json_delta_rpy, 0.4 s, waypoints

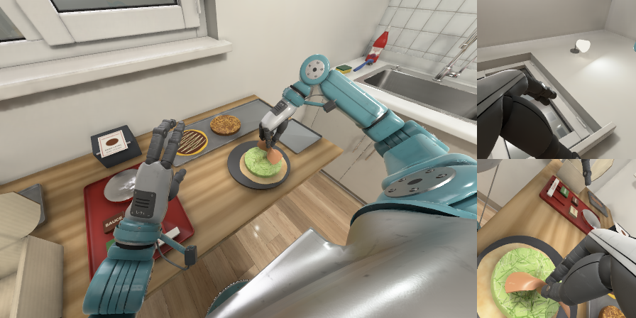R 412 -339 91, 0 0 -100, 17 98 0, 0, tips 15 38 125, 16 52 126, 7 45 63. L 413 -72 209, 75 -64 -20, -8 22 -97, 96, tips 15 12 123, 21 -106 124, 4 -106 125. Base. Head -34 49. Camera 159 -44 444, 55 -37 -75, -56 -83 0

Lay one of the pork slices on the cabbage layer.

{"right": {"position": {"x": -2.3, "y": 1.3, "z": -38.7}, "rotation": {"roll": 0.0, "pitch": 0.1, "yaw": 0.9}, "thumb": {"thumb_x": 1.2, "thumb_y": 12.8, "thumb_z": -3.9}, "index": {"index_x": 2.2, "index_y": -13.3, "index_z": -4.9}, "middle": {"middle_x": 0.0, "middle_y": -0.2, "middle_z": 0.6}}, "left": {"position": {"x": 0.1, "y": 0.0, "z": 0.0}}, "base": {"forward": 0.0, "left": 0.1, "turn_left": 0.0}}
